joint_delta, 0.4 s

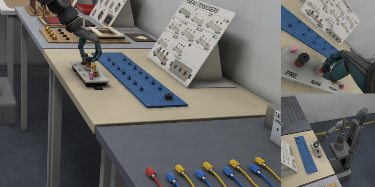R joints 140 16 148 132 -43 34 55, 426 3 67, 0 1 -100, 95 -30 0, 15, tips 7 26 103, 21 53 105, 6 55 105. Torso joints 438. Base. Camera 35 -1536 470, 34 89 -31, 94 -33 8

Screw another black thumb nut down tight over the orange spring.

R439527431497508495424487t502503500i499499500m500499500 B500500500
